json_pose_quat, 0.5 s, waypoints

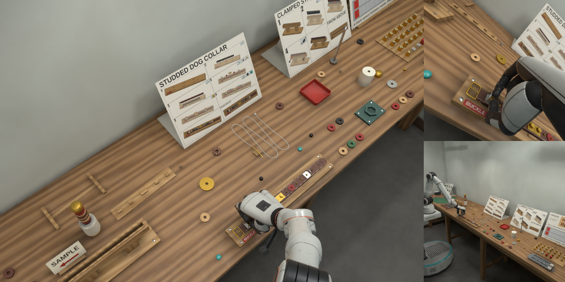R 393 -320 30, 7 0 -100, 100 -3 7, 0, tips 25 51 154, 27 78 155, 9 64 90, -14 61 80, -31 59 72. Base. Camera 113 120 1361, 39 -36 -85, -68 -73 0
{"arm": {"position": [0.393, -0.320, 0.030], "rotation": [0.027, 0.717, 0.697, 0.025], "gripper": 0.000, "thumb": [0.025, 0.051, 0.154], "index": [0.027, 0.078, 0.155], "middle": [0.009, 0.064, 0.090], "ring": [-0.014, 0.061, 0.080], "little": [-0.031, 0.059, 0.072]}, "base": [0.000, 0.000, 0.000]}

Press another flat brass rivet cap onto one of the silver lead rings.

{"arm": {"position": [0.393, -0.320, 0.027], "rotation": [0.028, 0.718, 0.695, 0.022], "gripper": 0.012, "thumb": [0.024, 0.042, 0.155], "index": [0.025, 0.089, 0.156], "middle": [0.009, 0.062, 0.100], "ring": [-0.014, 0.058, 0.089], "little": [-0.030, 0.055, 0.077]}}
